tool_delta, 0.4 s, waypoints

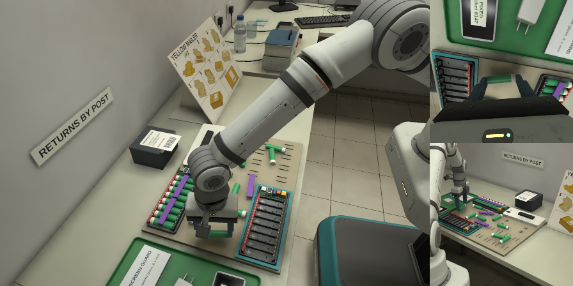R -30 608 363, 0 100 1, -100 0 7, 64. Base. Camera 1408, -3 66 75, 100 5 0

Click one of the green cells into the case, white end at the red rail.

R451437472496500514492
